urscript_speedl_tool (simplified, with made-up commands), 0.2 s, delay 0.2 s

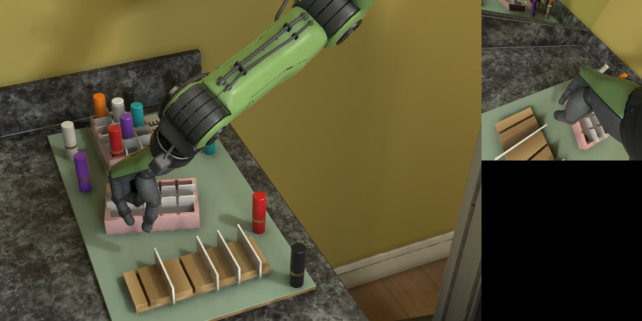R -152 734 809, 0 99 -15, -85 8 53, 7, tips 15 31 125, 16 63 125, 6 44 74, -10 40 66. Base. Camera 814, 0 61 79, 100 0 0

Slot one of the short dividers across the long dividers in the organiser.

speedl(in_tool([0.047, -0.051, 0.010, -0.04, -0.02, -0.67]), a=5)
rq_move(236)
set_thumb([0.000, 0.000, 0.000])
set_index([0.000, 0.000, 0.000])
set_middle([0.000, 0.000, 0.000])
set_ring([0.000, 0.000, 0.000])
set_base([0.000, 0.000, 0.00])
